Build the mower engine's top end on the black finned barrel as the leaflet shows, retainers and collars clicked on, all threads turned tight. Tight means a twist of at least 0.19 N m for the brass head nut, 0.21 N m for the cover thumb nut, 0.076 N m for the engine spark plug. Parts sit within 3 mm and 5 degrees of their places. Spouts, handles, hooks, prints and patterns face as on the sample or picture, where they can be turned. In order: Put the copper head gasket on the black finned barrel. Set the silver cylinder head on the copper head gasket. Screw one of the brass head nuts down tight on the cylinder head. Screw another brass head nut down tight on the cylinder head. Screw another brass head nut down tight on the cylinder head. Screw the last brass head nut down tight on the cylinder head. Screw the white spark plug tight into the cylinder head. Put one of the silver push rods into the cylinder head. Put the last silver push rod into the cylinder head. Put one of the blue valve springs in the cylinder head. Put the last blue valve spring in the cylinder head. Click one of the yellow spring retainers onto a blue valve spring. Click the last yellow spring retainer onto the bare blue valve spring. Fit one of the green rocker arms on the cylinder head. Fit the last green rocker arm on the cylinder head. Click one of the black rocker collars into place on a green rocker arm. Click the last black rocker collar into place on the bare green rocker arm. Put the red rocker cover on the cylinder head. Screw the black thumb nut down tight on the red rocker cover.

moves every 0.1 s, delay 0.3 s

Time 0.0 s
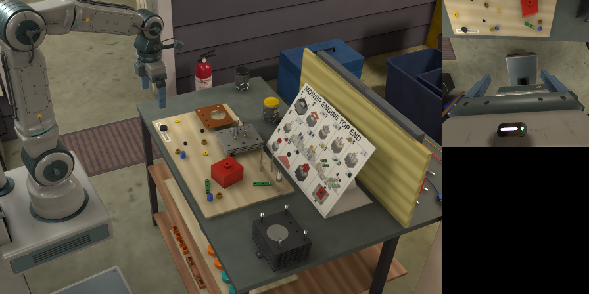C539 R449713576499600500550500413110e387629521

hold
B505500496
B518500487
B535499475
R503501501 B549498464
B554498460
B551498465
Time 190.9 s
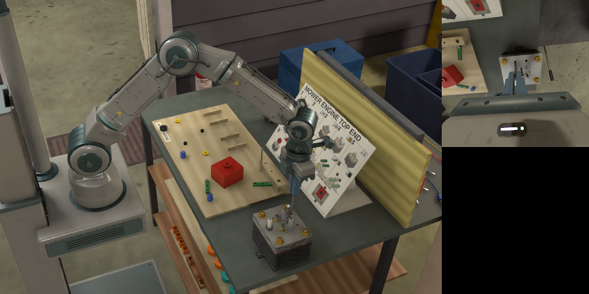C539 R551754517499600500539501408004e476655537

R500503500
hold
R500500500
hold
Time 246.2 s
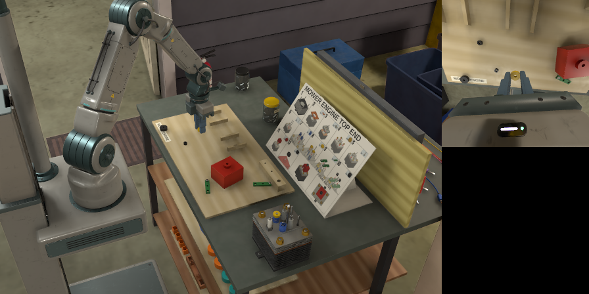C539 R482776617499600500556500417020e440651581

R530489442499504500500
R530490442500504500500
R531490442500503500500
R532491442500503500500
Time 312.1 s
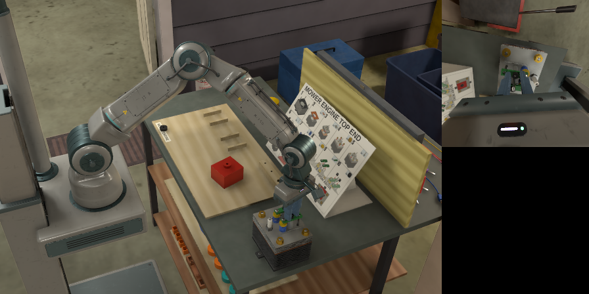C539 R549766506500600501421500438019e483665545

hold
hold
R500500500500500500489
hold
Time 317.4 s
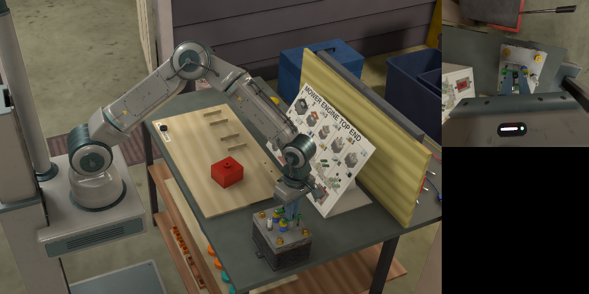C539 R549766506500600501421500438012e483665544

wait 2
R500497500
R500491501
R500477507
R500467517500498500500
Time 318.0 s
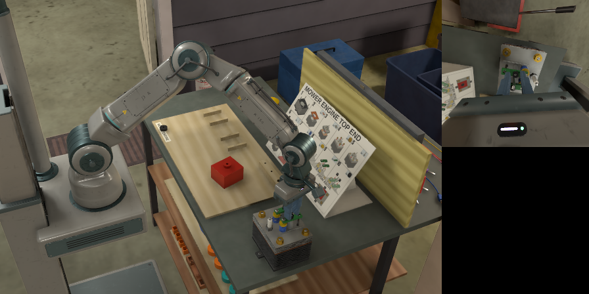C539 R549765506500600501421500438020e483664544

R500467535500489500500
R498475551500479500540e480485519
R494487560500470500540e479487521
R489495560500465500540
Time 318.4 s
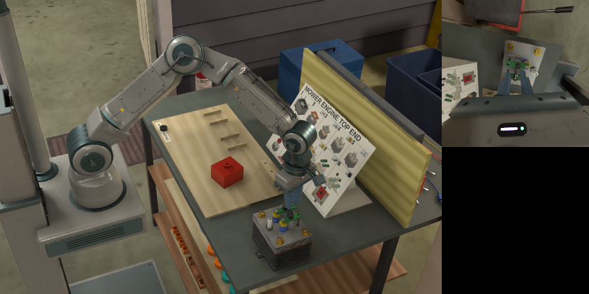C539 R549756511500600501423500437020e479661546

R484503557500462501540
R481506556500461501540
R477510554500461500500
R474512551501461500500
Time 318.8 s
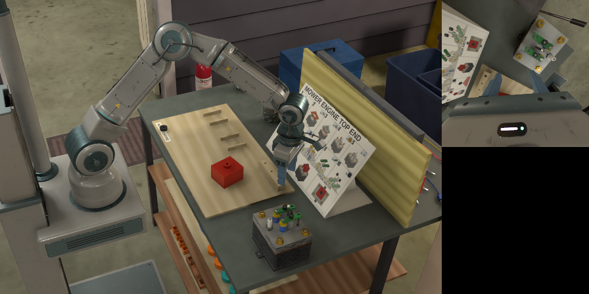C539 R546751534500600501456501410075e471655553

R471515548501461500500
R468518546500462500500
R463520545500464500500
R460521543500467500500e485495512
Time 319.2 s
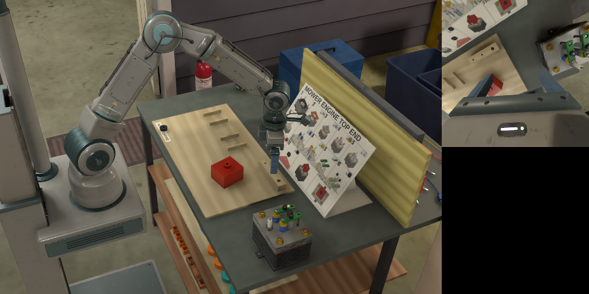C539 R535756557500600501516501401100e462649557

R457524540500476501500
R455527537500487501500
R458529530500495500500
R465527521
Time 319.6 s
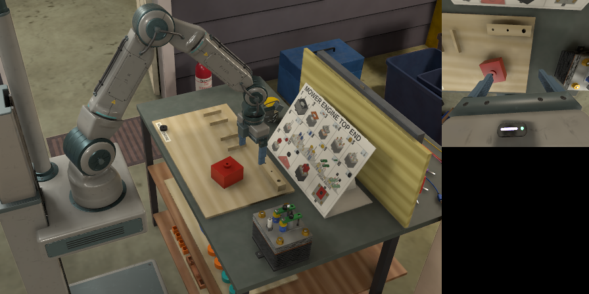C539 R521763572500600501555501416100e457647560

R478520512
R490513505
R497506501
hold
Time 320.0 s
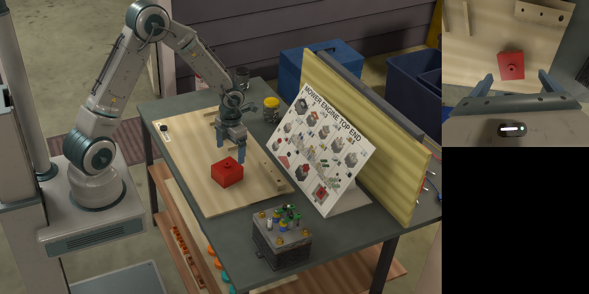C539 R505775584500600500561500421100e452648567

hold
hold
hold
hold
R501512500
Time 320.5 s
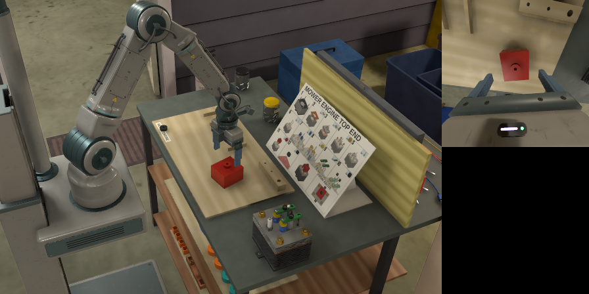C539 R504776584499600500561501421100e453649568

R501525500
R500533500
R500530500
R500522500
R500514500
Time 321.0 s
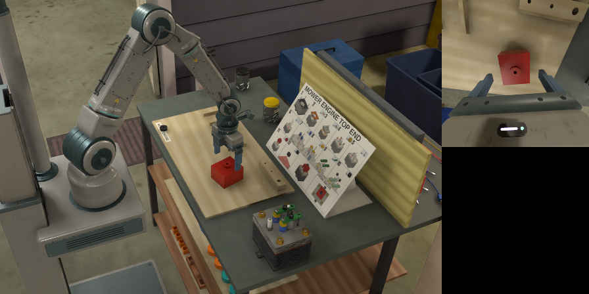C539 R504783584499600500561501421100e456651569

R500507500
hold
hold
hold
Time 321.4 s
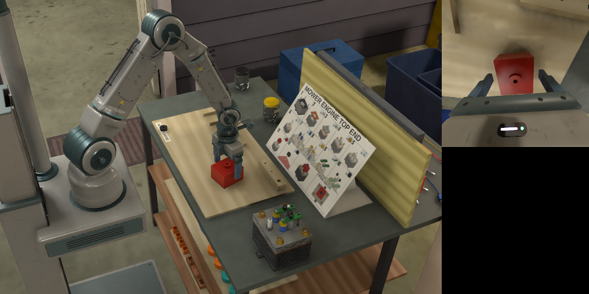C539 R504791584499600500561501421100e462656572

R500499500500500500469
hold
hold
hold
hold
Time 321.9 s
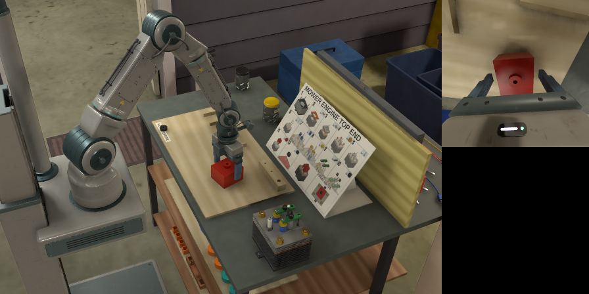C539 R504791584499600500561501421098e462657572

R500500500500500500494
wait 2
R500496500
R500491499
R502479496
R505468491500501500500
R511458482500502500500
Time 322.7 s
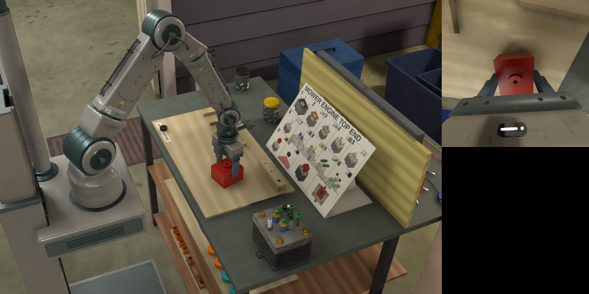C539 R504791584499600500561501421074e462657572

R516454472500504500500
R520456464500505500500
R523460459500505500500e492486477
R525465456500505500500
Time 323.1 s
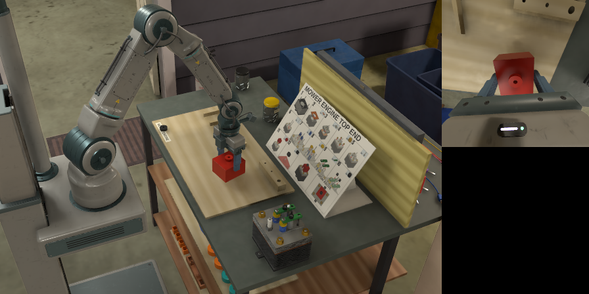C539 R506780581499600500560501420074e457650567

R526468455500505500500
R527472452500506500500
R528473452500506500500
R528476451500506500500
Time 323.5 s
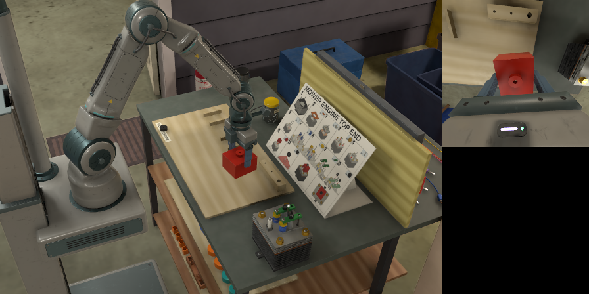C539 R517762563499600501554501416074e453643555

R528478451500505500500
R528481450499505500500
R529482449499505500500
R529486448500504500500
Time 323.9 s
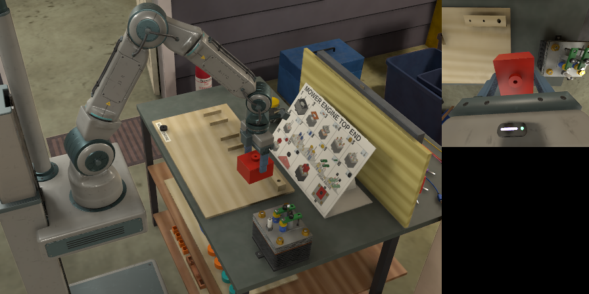C539 R526752546499600501547501412074e456643549

R529490449500504500500e524514485
R526497455e524516487
R521503465
R513507478500500499500
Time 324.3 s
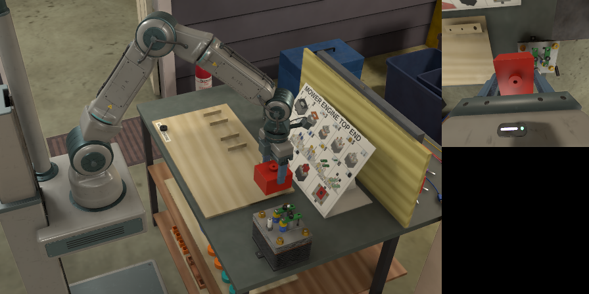C539 R538745526499600501542501409074e463646542

R506507490
R501504498
hold
hold
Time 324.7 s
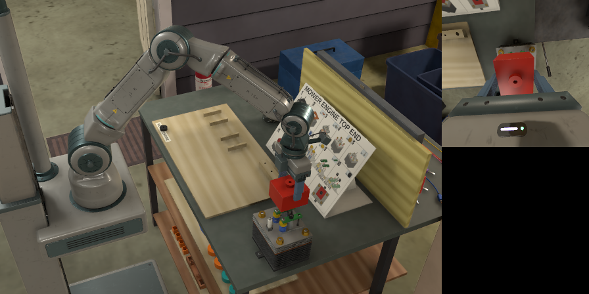C539 R547746511499600501539501408074e472652537

hold
hold
R500502501
R500507501
R500518501
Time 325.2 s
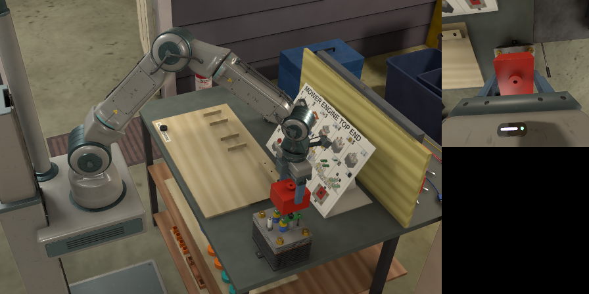C539 R547747510500600501540501408074e472652536

R499528500
R499530500
R499525500
R500516500
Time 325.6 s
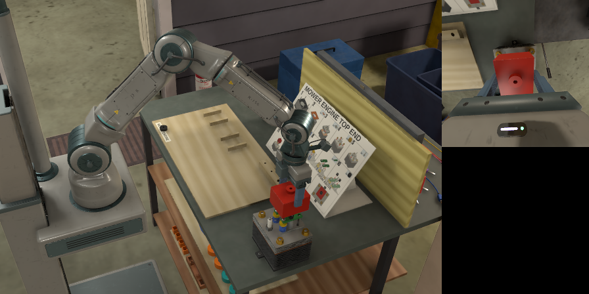C539 R547752511500600501540501408074e473653536

R500512500
R500510500
R500511500
R500513500
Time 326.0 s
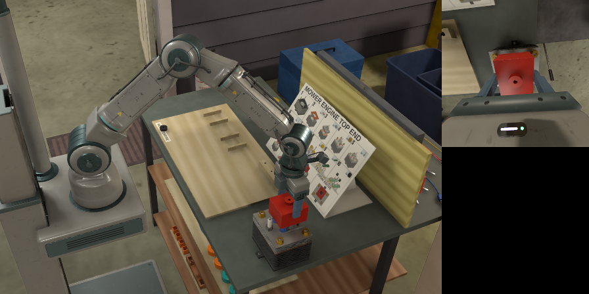C539 R547761511500600501539501408074e477657536

R500514500
R500509500
hold
hold
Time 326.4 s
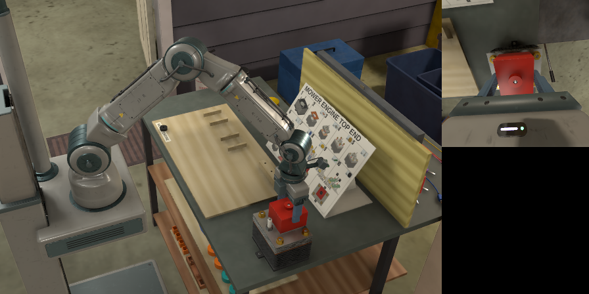C539 R547766511499600501539501408074e479659536

R500500500500500500512
hold
hold
hold
hold
